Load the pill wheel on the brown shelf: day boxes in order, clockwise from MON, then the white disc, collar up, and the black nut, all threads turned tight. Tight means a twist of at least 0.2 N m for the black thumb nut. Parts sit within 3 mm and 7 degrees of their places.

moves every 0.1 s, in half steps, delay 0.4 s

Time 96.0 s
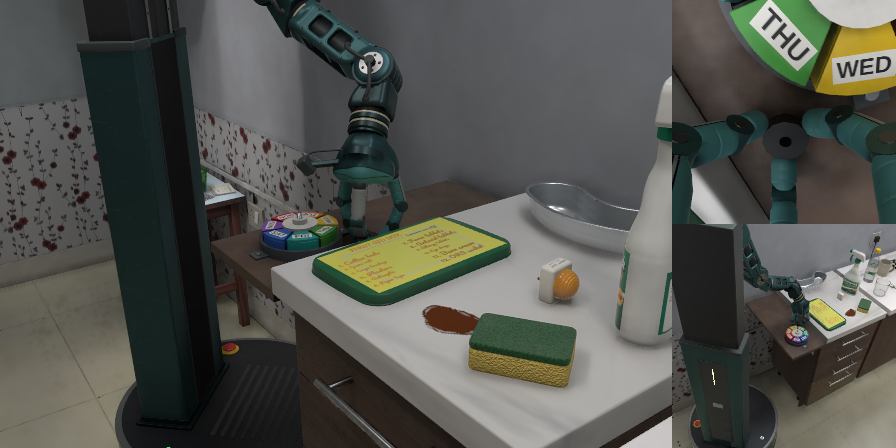C522 R509602497500600500530500596028t500479653i520511653m480511653e475509554

R496478499499498499500m514492493
R477460500493490496500
R453446505489480494500t500510496
R424444509491466497500
R398452509496454501500
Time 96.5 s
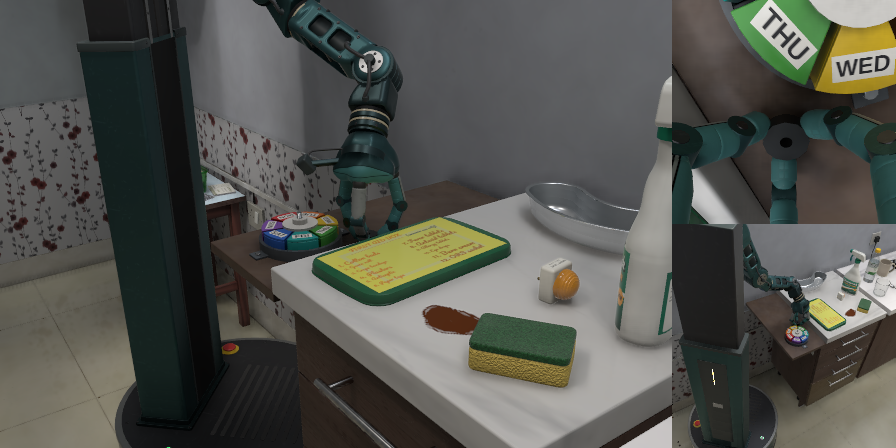C522 R509601497500600500530500595025t500481652i519511652m482510652e475509554

R401466506501452504500
R421478503506462506500
R452488498509476506500
R479498499504488504500
hold
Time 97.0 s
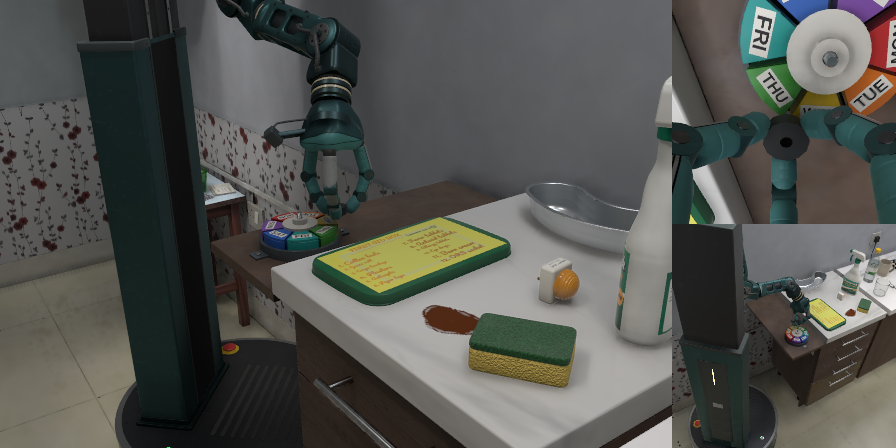C522 R492589499503600495503505600024t500481652i519511652m482510652e455515574

hold
hold
hold
R500504500501500501500
R501510501
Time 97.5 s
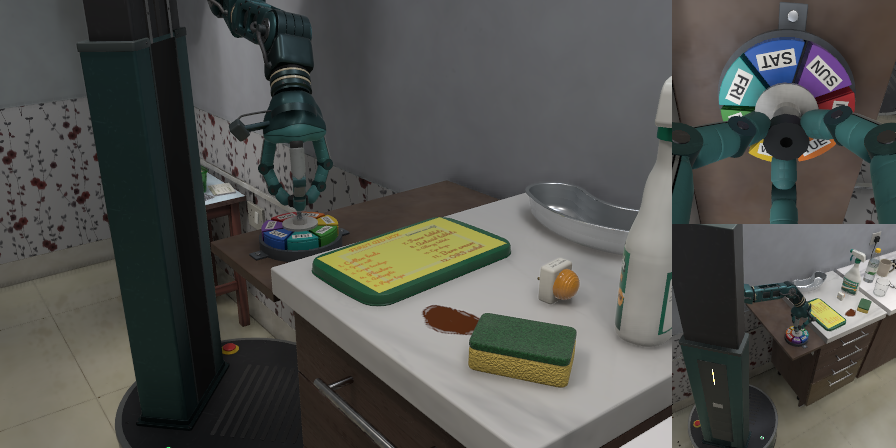C522 R483587499500600499488501599024t500481652i519511652m482510652e454515576

R503512500
R500510500
R500508500
R500508500
R500508500
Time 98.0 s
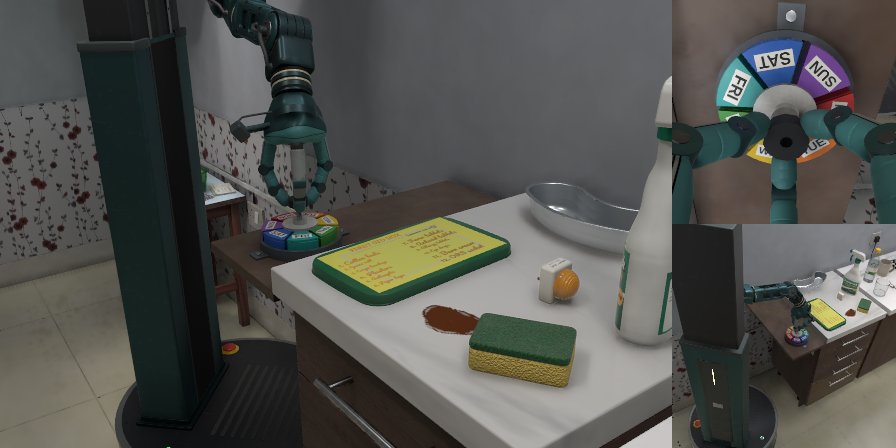C522 R483587499500600500488500599024t500481652i519511652m482510652e454515575

R500508500
hold
hold
R500502503500536500500
R500502500500572500500
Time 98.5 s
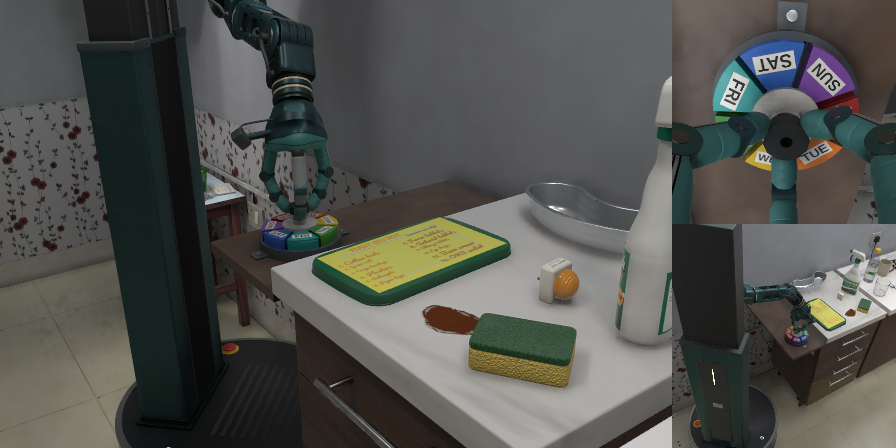C522 R483590499500600500488500599024t500481652i519511652m482510652e454515575

R500502500500592500500
R499502501500606500500
R499502501501618501500
R500502500501624501500
R500502500501626501500
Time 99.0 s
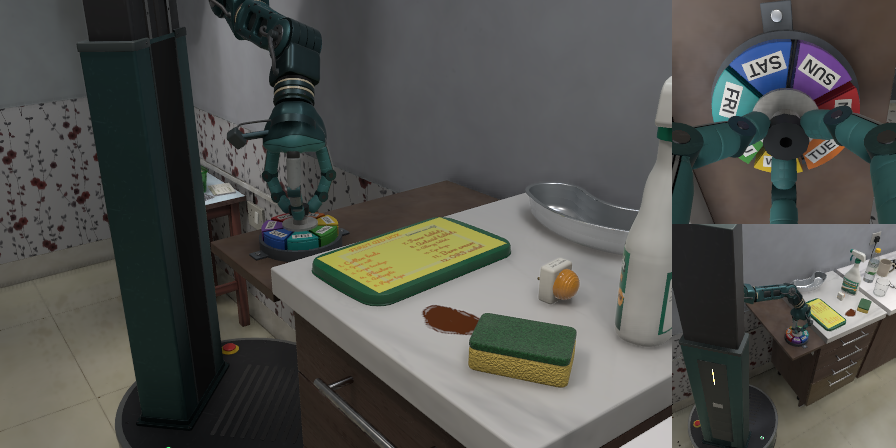C522 R483590499500600500511500599024t500481652i519511652m482510652e455515573

R499502501500624500500
R500502503501624499500i486491493m513493494
R500502503503624500500
R501502501503624500500
R501502501503624500500
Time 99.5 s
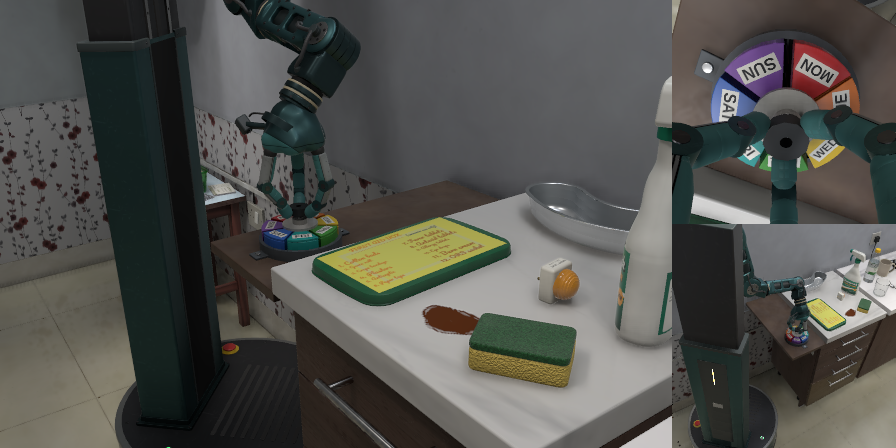C522 R483590499500600500591500541024t500481652i519511652m482510652e465513559

R501502501501624499500i487491494m513493494
R501502501501626499500i487491494m513493494
R501502501501626499500i487491494m513493494
R501502501501624499500i487491493m513493494
R501502501499624499500i487491493m513493494
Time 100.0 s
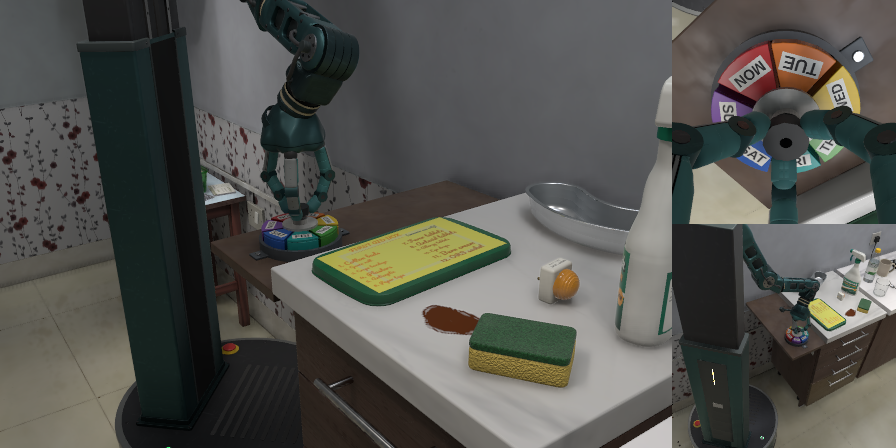C522 R483590499500600500577500436024t500481652i519511652m482510652e470506543

R501502501499626499500i487491493m513493494
R501502501499626499500i487491494m513493494
R501502501499626499500i487491494m513493494
R500502500499626499500i487491494m513493494
R500502500499626499500i487491493m513493494
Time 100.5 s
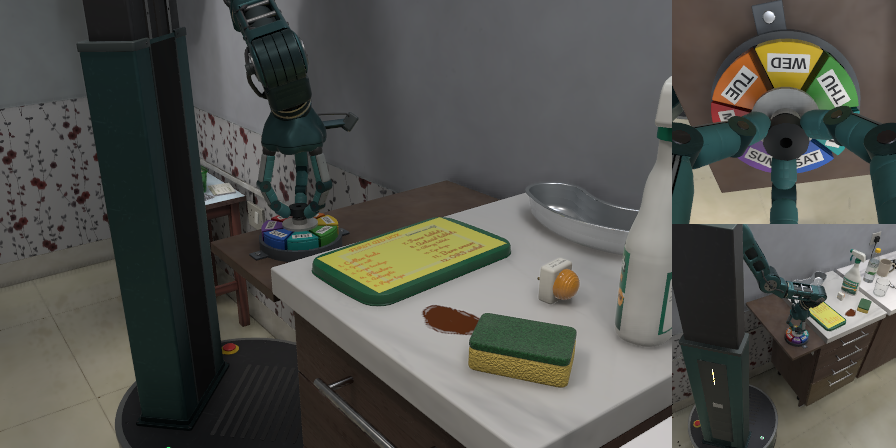C522 R483590500499600500477500403024t500481652i519511652m482510652e463507541

R500502500499624499500i486491493m513494494
R500502500497624500500i486490493m513494494
R500502500497620500500i487491493m513494494
R500502500497608500500i487491493m513494494
R500502500497594500500i487490493m513494494
